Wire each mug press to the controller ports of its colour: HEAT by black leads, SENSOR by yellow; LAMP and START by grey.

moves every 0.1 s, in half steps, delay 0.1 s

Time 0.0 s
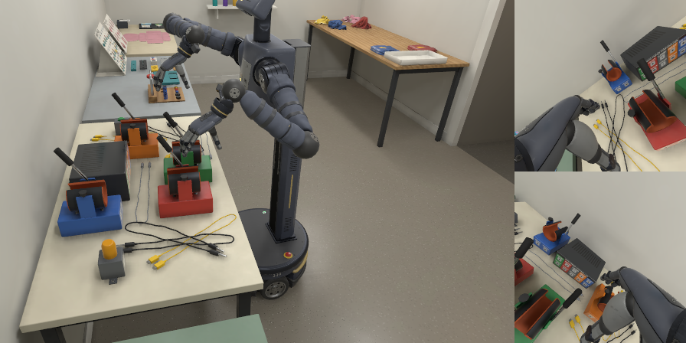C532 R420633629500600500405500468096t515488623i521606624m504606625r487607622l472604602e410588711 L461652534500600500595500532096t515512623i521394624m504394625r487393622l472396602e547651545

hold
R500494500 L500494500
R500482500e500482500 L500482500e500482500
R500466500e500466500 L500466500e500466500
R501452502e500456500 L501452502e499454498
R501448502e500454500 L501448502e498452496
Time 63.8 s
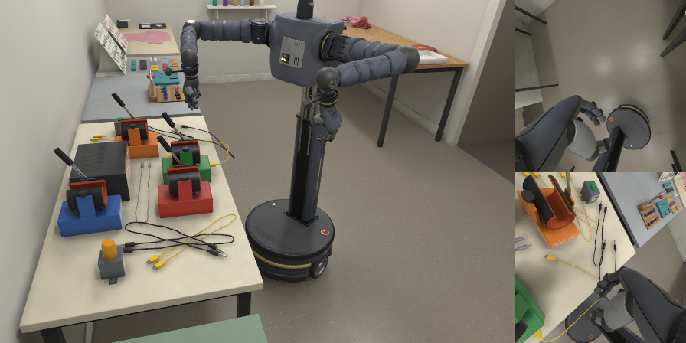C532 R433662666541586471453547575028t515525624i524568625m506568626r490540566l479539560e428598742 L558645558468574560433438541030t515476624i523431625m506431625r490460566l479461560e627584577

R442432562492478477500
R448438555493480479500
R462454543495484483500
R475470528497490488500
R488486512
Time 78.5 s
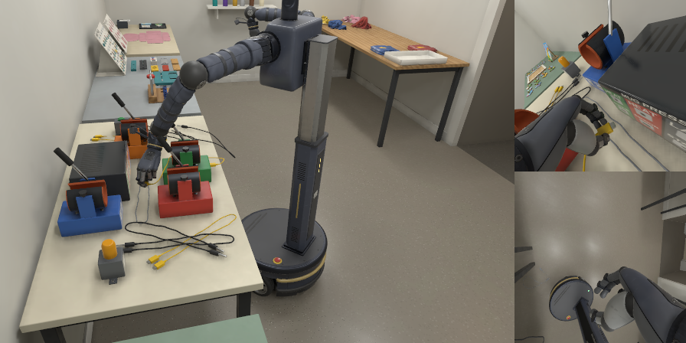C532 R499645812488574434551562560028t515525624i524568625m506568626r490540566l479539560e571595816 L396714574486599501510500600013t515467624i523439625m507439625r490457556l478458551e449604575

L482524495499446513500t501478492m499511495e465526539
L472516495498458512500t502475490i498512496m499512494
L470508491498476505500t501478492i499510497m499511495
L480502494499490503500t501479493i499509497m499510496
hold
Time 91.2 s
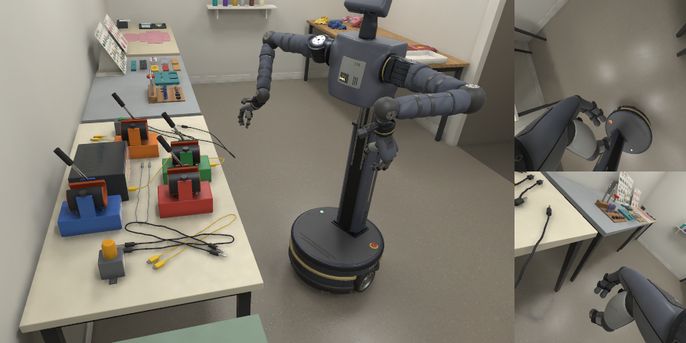C532 R491723738492599494439500580028t515525624i524568625m506568626r490540566l479539560e523616775 L604663541478574564440438551028t515474624i524431625m507432625r490460566l478461559e676607550

R499544498e500544500 L500544500e500544500
R500542500e500544500 L500544500e500544500
R500542500e500542500 L500542500e500544500
R500542500e500542500 L500542500e500542500
R500542500e500542500 L500544500e500542500
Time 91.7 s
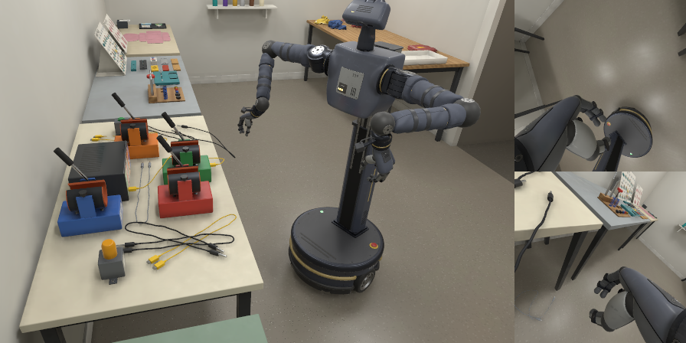C532 R491736738492599494439500580028t515525624i524568625m506568626r490540566l479539560e523631775 L604676541478574564440438551028t515474624i524431625m507432625r490460566l478461559e676621550

R500540500e501542502 L500540500e500542500
R500542500e501544502 L500542500e500544500
R502544499e500546500 L500544500e500544500
R503546501e500546500 L501546502e500546500
R500546500e499546498 L500546500e500546500
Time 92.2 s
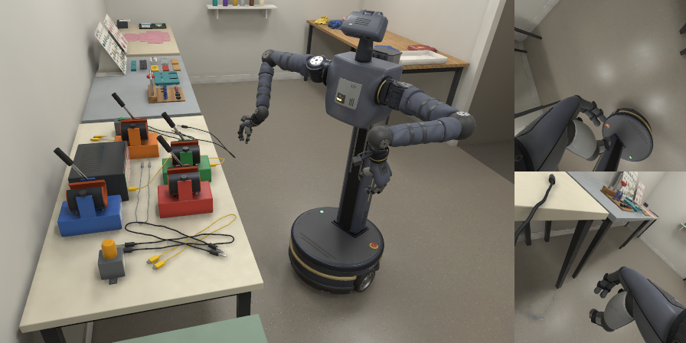C532 R491746738492599494439500580028t515525624i524568625m506568626r490540566l479539560e523640775 L604686541478574564440438551028t515474624i524431625m507432625r490460566l478461559e676630550

R500544500e500544500 L502544499e500544500
R500542500e501542502 L500540500e500542500
R500542500e500544500 L500542500e500544500
R500546500e500544500 L500546500e500544500
R500544500e500544500 L500544500e500544500
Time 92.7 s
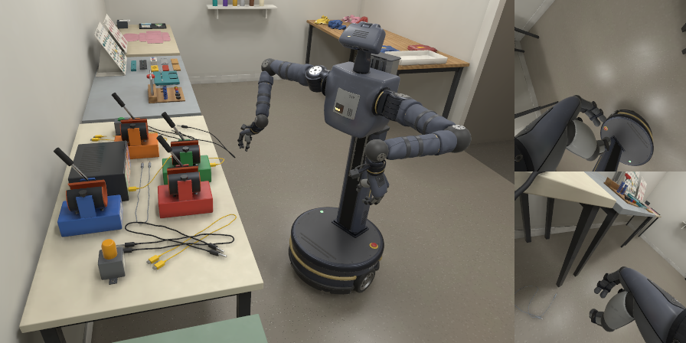C532 R491758738492599494439500580028t515525624i524568625m506568626r490540566l479539560e523652775 L604698541478574564440438551028t515474624i524431625m507432625r490460566l478461559e676642550

R500544500e500544500 L500544500e500544500
R500542500e501542502 L500542500e500544500
R500542500e500544500 L500542500e500544500
R500544500e500544500 L500544500e500544500
R501546502e500544500 L501546502e500544500
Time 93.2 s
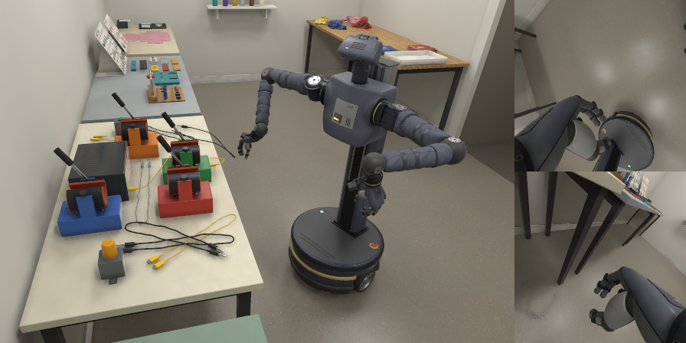C532 R491770738492599494439500580028t515525624i524568625m506568626r490540566l479539560e523664775 L604710541478574564440438551028t515474624i524431625m507432625r490460566l478461559e676654550

R501544502e500544500 L500544500e500544500
R500542500e501542502 L500542500e500544500
R500544500e500544500 L500544500e500544500
R500542500e500544500 L500542500e500544500
R500542500e500544500 L500542500e500544500
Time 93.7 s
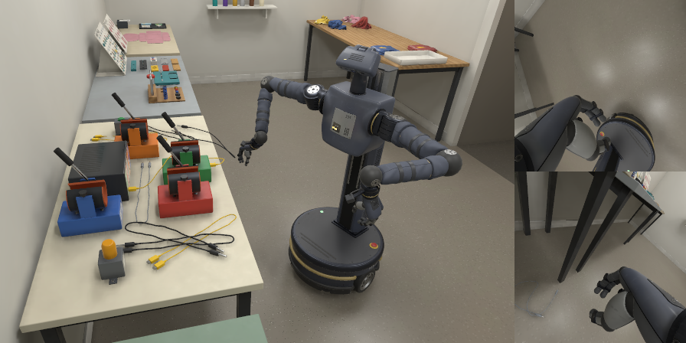C532 R491782738492599494439500580028t515525624i524568625m506568626r490540566l479539560e523676775 L604722541478574564440438551028t515474624i524431625m507432625r490460566l478461559e676666550

R500542500e500544500 L500542500e500544500
R500544500e500544500 L500544500e500544500
R500544500e500544500 L500544500e500544500
R500544500e500544500 L500544500e500544500
R500542500e500544500 L500542500e500544500
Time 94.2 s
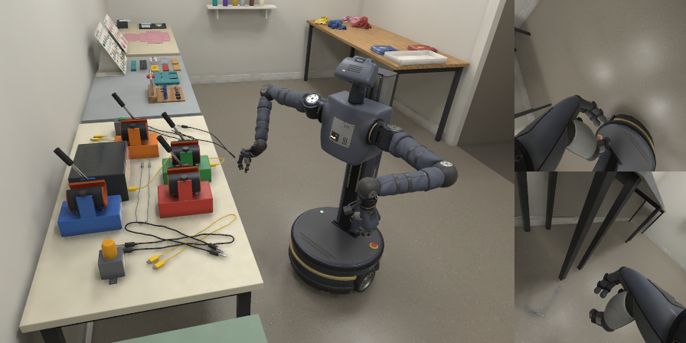C532 R491794738492599494439500580028t515525624i524568625m506568626r490540566l479539560e523688775 L604734541478574564440438551028t515474624i524431625m507432625r490460566l478461559e676678550

R500540500e503542501 L500540500e500542500
R500534500e504540505 L500536500e500540500
R502528499e505534507 L500528500e500536500
R500522500e503526503 L503522501e500526500
R500516500e500516500 L502516499e500516500
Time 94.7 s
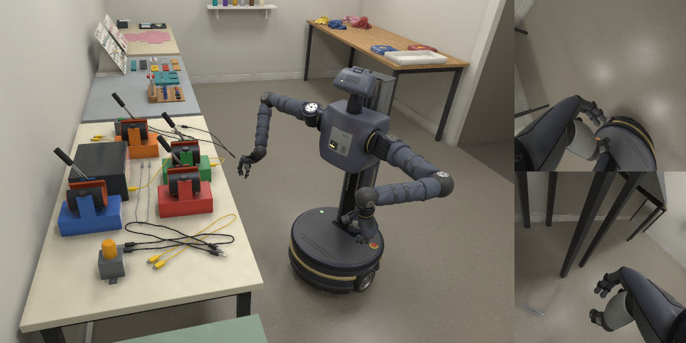C532 R491803738492599493439500580028t515525624i524568625m506568626r490540566l479539560e524699776 L604743541478574564440438551028t515474624i524431625m507432625r490460566l478461559e676689550

R500510500e499508498 L500510500e500508500
R500504500
hold
hold
R500502500
R500506500 L500506500
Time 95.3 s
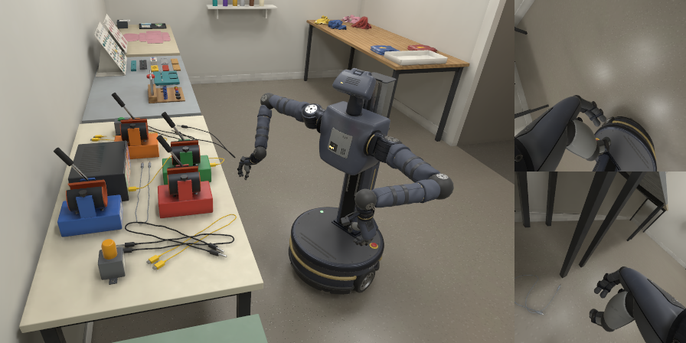C532 R491805738492599494439500580028t515525624i524568625m506568626r490540566l479539560e524701776 L604745541478574564440438551028t515474624i524431625m507432625r490460566l478461559e676692550

R500514500e500514500 L500514500e500514500
R500522500e501524502 L500522500e500524500
R500528500e503530501 L500528500e500532500
R500534500e501534502 L500532500e500536500
R501540502e500540500 L500540500e500542500
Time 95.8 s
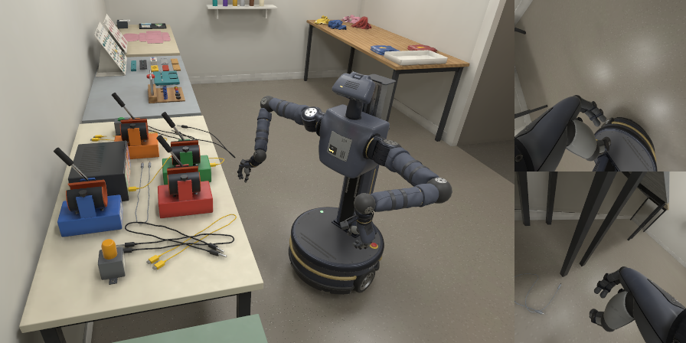C532 R491810738492599494439500580028t515525624i524568625m506568626r490540566l479539560e524705776 L604750541478574564440438551028t515474624i524431625m507432625r490460566l478461559e676696550

R500546500e499544498 L500548500e500542500
R500552500e496548495 L500554500e500544500
R500552500e496548495 L500552500e500546500
R500548500e497546497 L500548500e500546500
R500544500e500544500 L500542500e500544500
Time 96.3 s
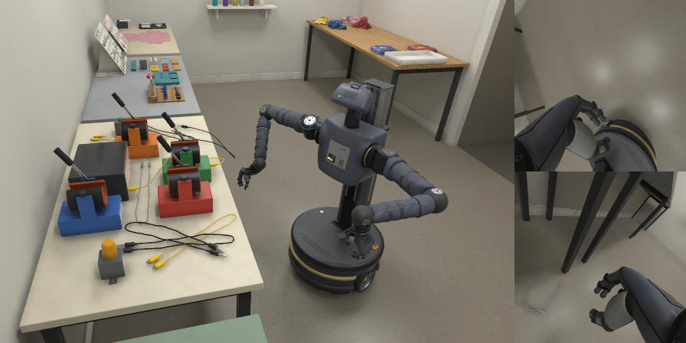C532 R491825738492599494439500580028t515525624i524568625m506568626r490540566l479539560e523720775 L604765541478574564440438551028t515474624i524431625m507432625r490460566l478461559e676710550

R500544500e500546500 L500544500e500544500
R500544500e501546502 L500544500e500544500
R500544500e500546500 L500544500e500546500
R500544500e500544500 L500544500e500546500
R500544500e500544500 L500544500e500544500
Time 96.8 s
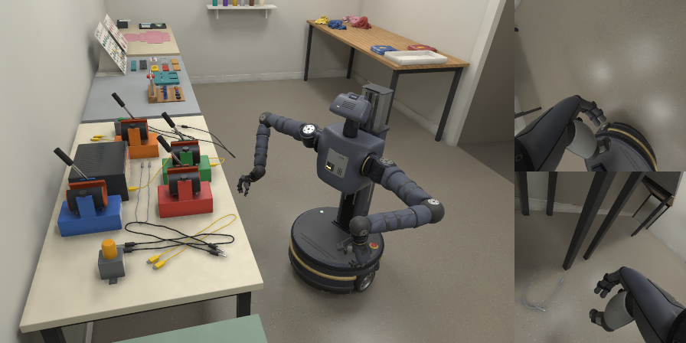C532 R491837738492599494439500580028t515525624i524568625m506568626r490540566l479539560e523732775 L604777541478574564440438551028t515474624i524431625m507432625r490460566l478461559e676722550

R502546499e500546500 L500546500e500544500
R502546499e500546500 L500546500e500546500
R500544500e500544500 L500542500e500546500
R498542501e500542500 L500542500e500544500
R500542500e500542500 L502542499e500542500
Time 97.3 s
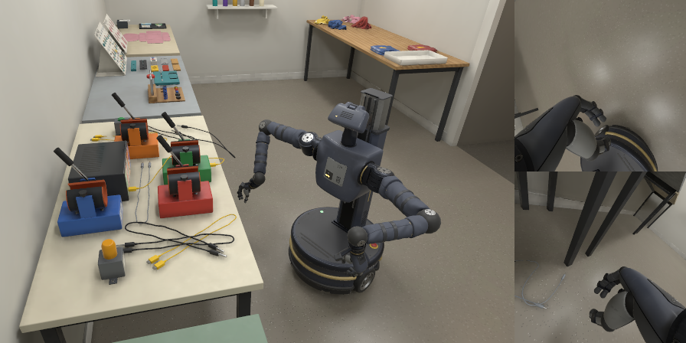C532 R491848738492599494439500580028t515525624i524568625m506568626r490540566l479539560e523742775 L604788541478574564440438551028t515474624i524431625m507432625r490460566l478461559e676732550

R500540500e501542502 L500542500e500542500
R500542500e500544500 L500542500e500542500
R500544500e500544500 L501544502e500544500
R500546500e499546498 L500546500e500544500
R500542500e500544500 L500542500e500544500
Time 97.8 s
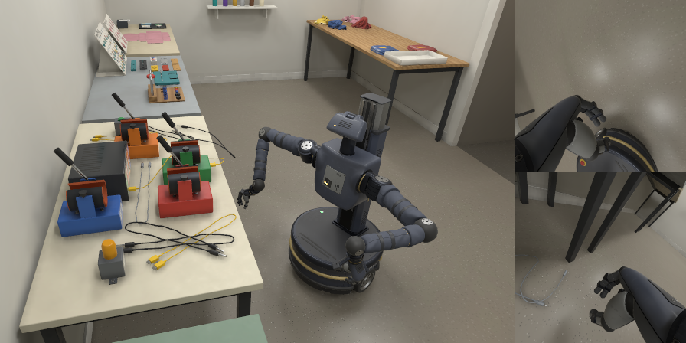C532 R491860738492599494439500580028t515525624i524568625m506568626r490540566l479539560e523753775 L604800542478574564440438551028t515474624i524431625m507432625r490460566l478461559e676744550

R500542500e500542500 L500542500e500544500
R500542500e500542500 L500542500e500542500
R500544500e500544500 L500544500e500542500
R500544500e500544500 L500544500e500544500
R500542500e500544500 L500542500e500544500
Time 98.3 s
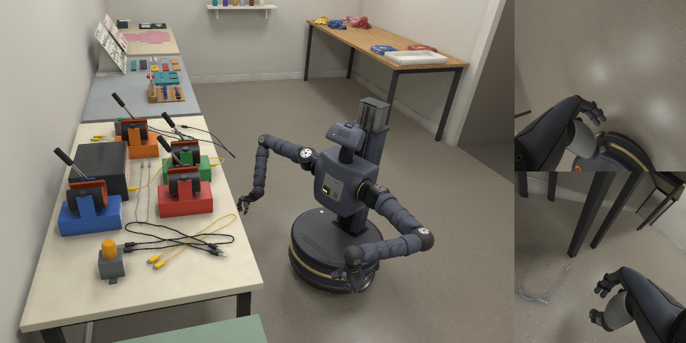C532 R491873738492599494439500580028t515525624i524568625m506568626r490540566l479539560e523768775 L604813541478574564440438551028t515474624i524431625m507432625r490460566l478461559e676758550

R500542500e500542500 L500542500e500544500
R500542500e500542500 L500542500e500542500
R500542500e500542500 L500542500e500542500
R500542500e501542502 L500542500e500542500
R501542502e501544502 L500542500e500544500
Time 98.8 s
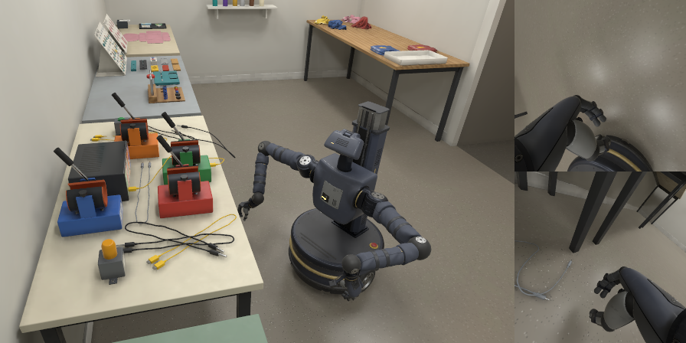C532 R491883738492599494439500580028t515525624i524568625m506568626r490540566l479539560e523777775 L604823541478574564440438551028t515474624i524431625m507432625r490460566l478461559e676767550

R501542502e503544501 L500540500e500544500
R500536500e503540503 L500536500e500542500
R499528498e504534505 L500530500e500536500
R500522500e503526503 L500522500e500526500
R500514500e500516500 L500514500e500516500
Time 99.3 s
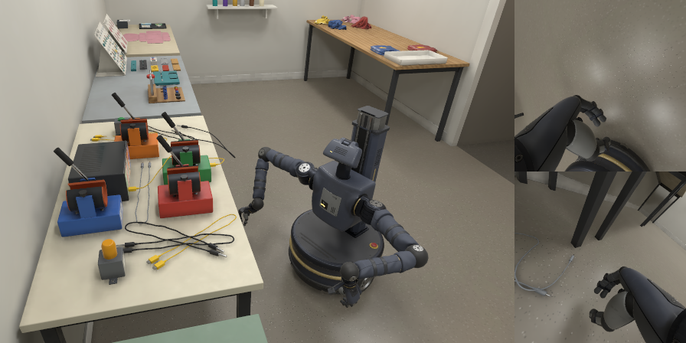C532 R491893738492599493439500580028t515525624i524568625m506568626r490540566l479539560e524789776 L604833541478574564440438551028t515474624i524431625m507432625r490460566l478461559e676780550

R500508500e499506498 L501508502
hold
R500502500 L500502500
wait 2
R488516492500498500500
R473532483500496500500
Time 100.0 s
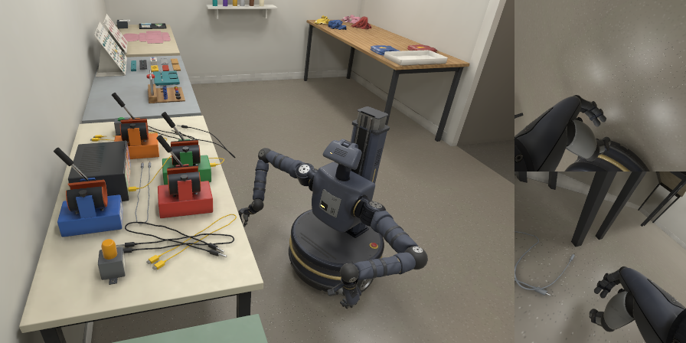C532 R491894738492599494439500580028t515525624i524568625m506568626r490540566l479539560e524790776 L604834541478574564440438551028t515474624i524431625m507432625r490460566l478461559e676780550

R464544477500494500500
R461548475500492500500
R458552473500492500500
R458550474501494502500
R466540478501494502500
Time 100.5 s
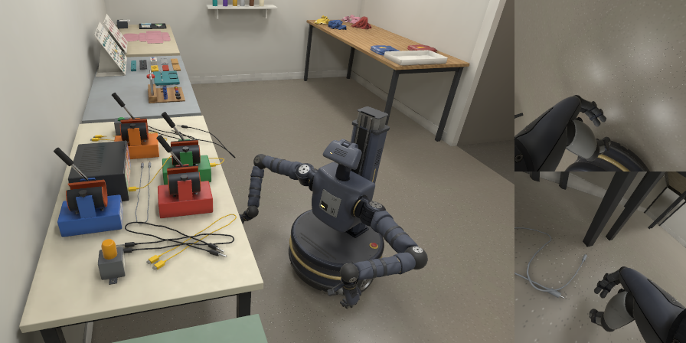C532 R481907731493599493435500576028t515525624i524568625m506568626r490540566l479539560e515799764 L604834541478574564440438551028t515474624i524431625m507432625r490460566l478461559e676780550

R476528484
R486516493
hold
R500500500
hold
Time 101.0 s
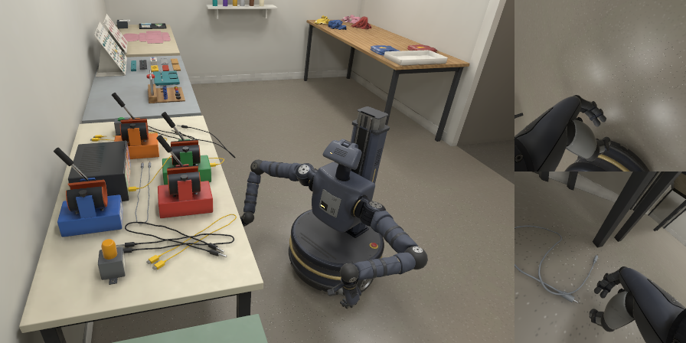C532 R476912729492599493433500574028t515525624i524568625m506568626r490540566l479539560e513802760 L604834541478574564440438551028t515474624i524431625m507432625r490460566l478461559e676780550

hold
R496512495501500502500t500501500i500499500
R491526489503498503500
R487536484504498505500
R485536485504500505500
R488530488504500505500
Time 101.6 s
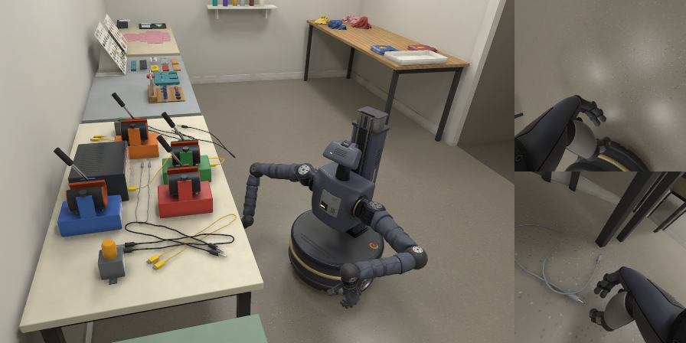C532 R474918726490599495432496574026t515526624i524567625m506568626r490540566l479539560e511808754 L604834541478574564440438551028t515474624i524431625m507432625r490460566l478461559e676780550

R491522489504500505500
R495514493
hold
hold
hold
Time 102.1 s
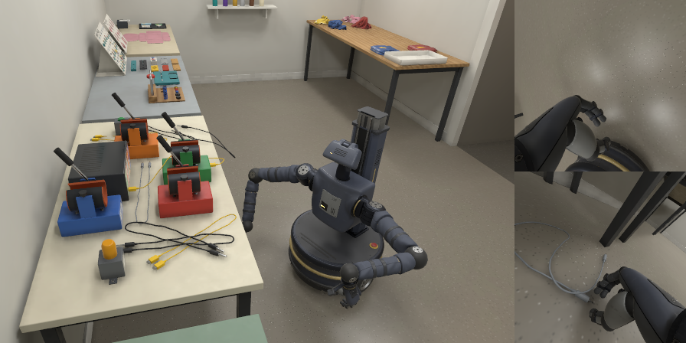C532 R472922725487599498433493574026t515526624i524567625m506568626r490540566l479539560e510811750 L604834541478574564440438551028t515474624i524431625m507432625r490460566l478461559e676780550

R500502500
R500506500
R501510502
R500510500
R500510500
R500508500
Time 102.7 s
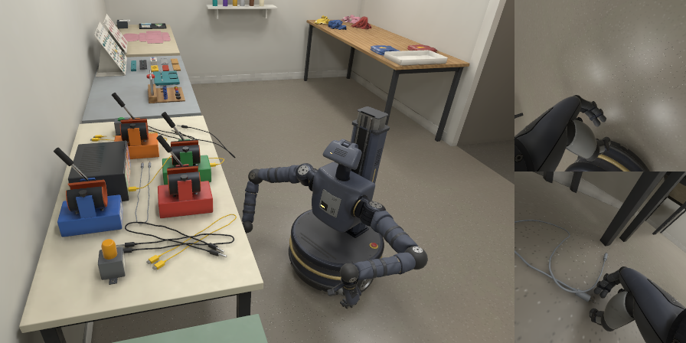C532 R472924725487599498433493574026t515526624i524567625m506568626r490540566l479539560e510812749 L604834541478574564440438551028t515474624i524431625m507432625r490460566l478461559e676780550

R500506500
R500500500
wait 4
Rt501500500
hold
R500498500502502499500
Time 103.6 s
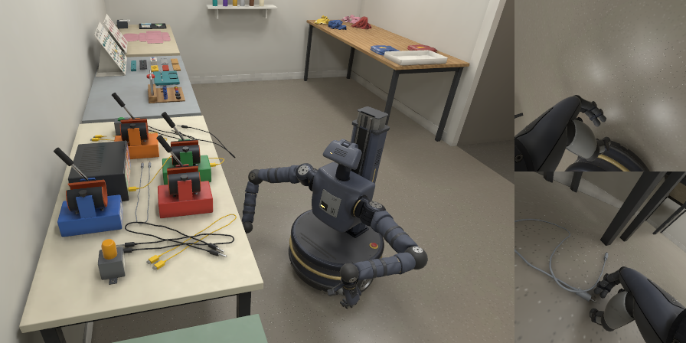C532 R472924725487599498433493574026t515526624i524567625m506568626r490540566l479539560e510812749 L604834541478574564440438551028t515474624i524431625m507432625r490460566l478461559e676780550

R499496498
R492496492
R486498489
R482500484
R483500481
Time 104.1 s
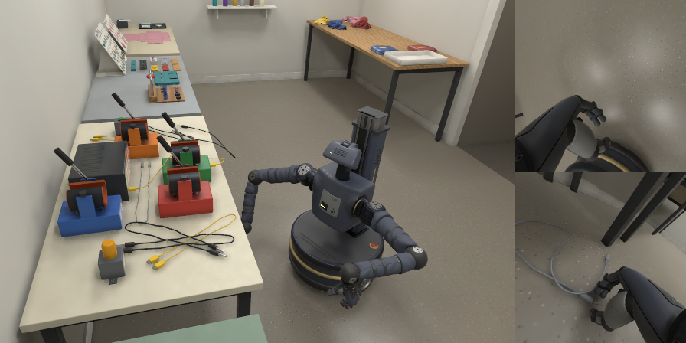C532 R470924723488599499433493574026t515526624i524567625m506568626r490540566l479539560e510813748 L604834541478574564440438551028t515474624i524431625m507432625r490460566l478461559e676780550

R483498481
R485500485t500505500i500495500m500494500
R490502491
R497504497t500505500i500495500m500494500
Rt499504500i500495500m500494500
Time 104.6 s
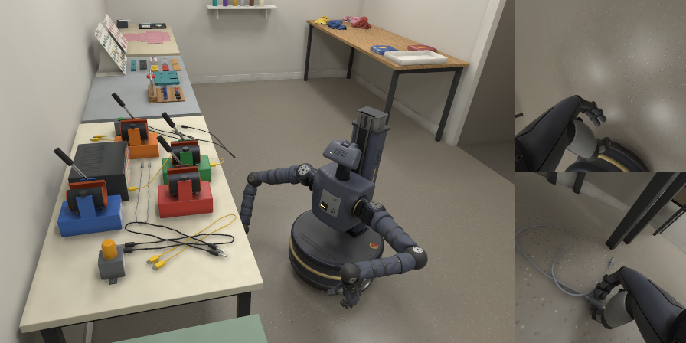C532 R467924719488599499433493574018t516530624i524563625m506563626r490540566l479539560e509814744 L604834541478574564440438551028t515474624i524431625m507432625r490460566l478461559e676780550

Rt499504500i500495500m500494500
Rt500504500i500494500m500494500
Rt500505500i500494500
Rt500500499m500499499
R502502499t501509497i499496498m499494497r500500499l500500499
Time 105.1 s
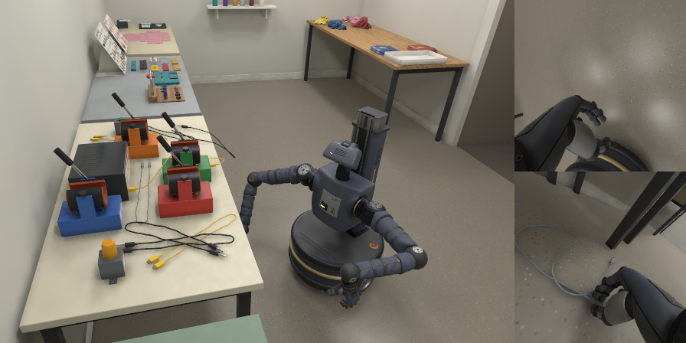C532 R467924719488599499433493574009t515533625i524556626m507557627r490540566l479539560e509814744 L604834541478574564440438551028t515474624i524431625m507432625r490460566l478461559e676780550

Rt501517495i498492497m499490496r500500497l500500498
Rt502524492i497489496m499487495l501500497
Rr500500497
Rm499488494r500500497l501501497
R501496502r500500497
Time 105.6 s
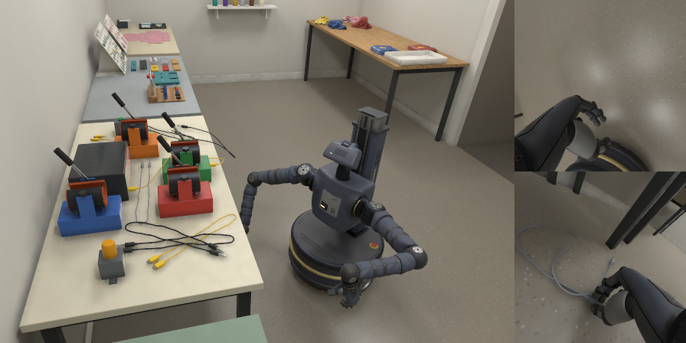C532 R467924719488599499433493574005t515535625i523555626m506556626r490540562l479539557e509814744 L604834541478574564440438551028t515474624i524431625m507432625r490460566l478461559e676780550

R501478502499504498500r500500497l500500498
R503458503499506498500r500500497l500500498
R511440510497508499500
R522436521497510499500r500501497l500501498
R532440530497512499500
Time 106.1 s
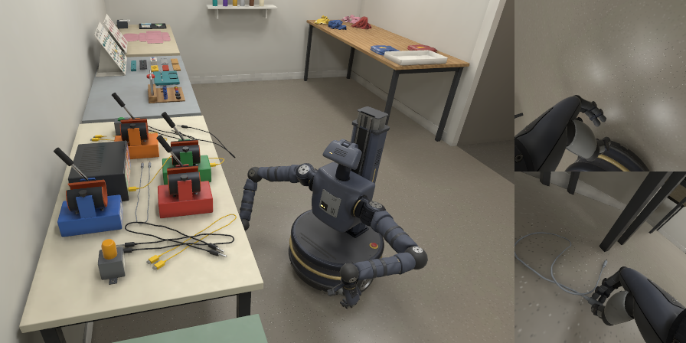C532 R469912722489599498438495578005t515535625i523555626m506555626r490540558l479540553e510806752 L604834541478574564440438551028t515474624i524431625m507432625r490460566l478461559e676780550

R538446533497512499500
R541450539499512498500r500501499l500501499
R543450538499510498500
R543450538497510499500
R543452538497512499500r499501499l500501499
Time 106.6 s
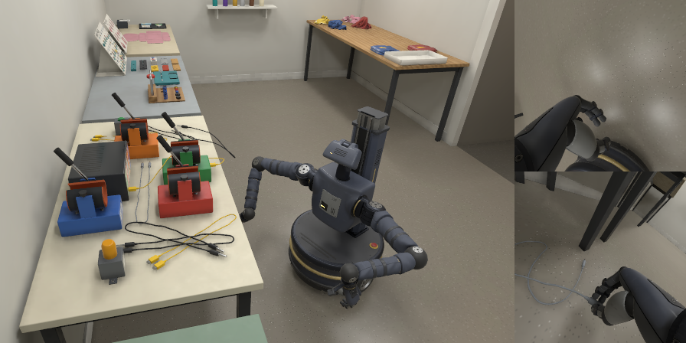C532 R480899731489599497445496584005t515535625i523555626m506555626r490541557l478541552e515798764 L604834541478574564440438551028t515474624i524431625m507432625r490460566l478461559e676780550

R543452538497512497500
R543452538497510497500
R543452538499510498500
R539456535499510498500
R530464528497508499500
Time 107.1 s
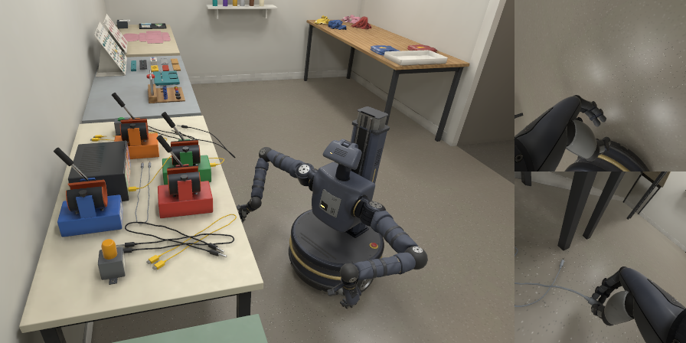C532 R491886741490599496454499589005t515535625i523555626m506555626r490542556l478542551e525788777 L604834541478574564440438551028t515474624i524431625m507432625r490460566l478461559e676780550

R520476520497506499500
R510488509
hold
hold
R497522497503500501500
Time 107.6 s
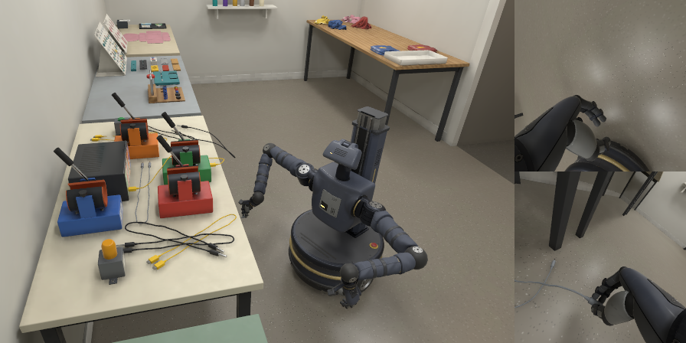C532 R495882744491599495457501590005t515535625i523555626m506555626r490542556l478542551e531784782 L604834541478574564440438551028t515474624i524431625m507432625r490460566l478461559e676780550

R491542495
R489560494503500501500
R488570492503500501500
R487576490504500500500
R486574489503500503500
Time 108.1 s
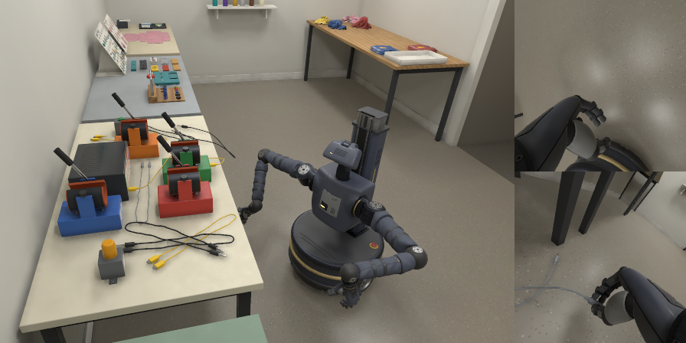C532 R492896743490599498457498590005t515535625i523555626m506555626r490542556l478542551e523790775 L604834541478574564440438551028t515474624i524431625m507432625r490460566l478461559e676780550

R487572490503500503500e462544447
R487574490503500503500
R485572491503500503500
R493572494504500500500
R496560495
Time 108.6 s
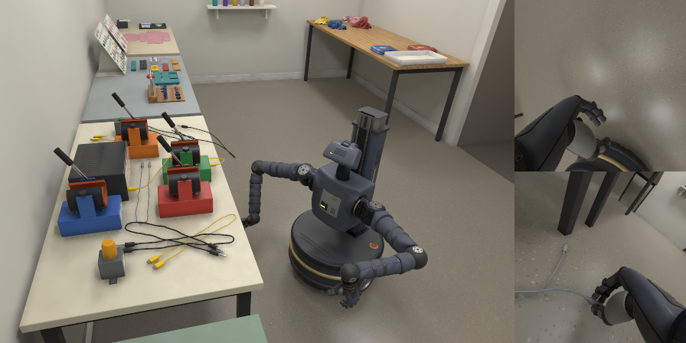C532 R489916740488599501458494590005t515535625i523555626m506555626r490542556l478542551e514803761 L604834541478574564440438551028t515474624i524431625m507432625r490460566l478461559e676780550

R497544497503500501500t501517494i499493497m500492496r500501500
R498524501t500506499i500497499m500497499
R500510500t500499500i500501500m500501500r500499500
R500508500t500498500i499502500m499502500r500499500
Rt500498499i500504500m500504500
